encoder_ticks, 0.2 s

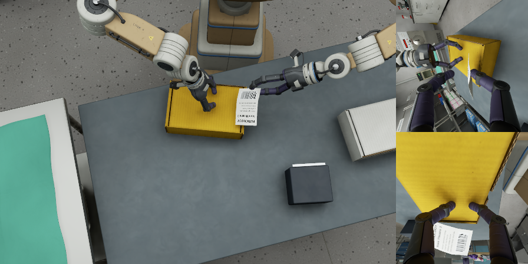R joints 92 20 -100 95 -59 5 -13, 403 -59 93, 2 38 -92, -100 3 -1, 25, tips 0 -21 146, 0 21 146. L joints 70 48 -77 113 -39 7 62, 394 69 166, 13 -82 -55, 2 56 -83, 30, tips 0 23 146, 0 -23 147. Torso joints 514. Base. Camera 807 -81 1280, -24 -2 -97, -6 100 0
3099,2278,915,3124,1379,2105,1898,25,0,-21,146,0,21,146,2847,2599,1169,3328,1599,2125,2757,30,0,23,146,0,-23,147,514,0,0,2048

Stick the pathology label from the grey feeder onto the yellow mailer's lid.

3093,2274,911,3115,1379,2111,1894,28,0,-23,146,0,22,147,2847,2599,1169,3328,1599,2126,2758,30,0,23,146,0,-23,146,514,0,0,2048
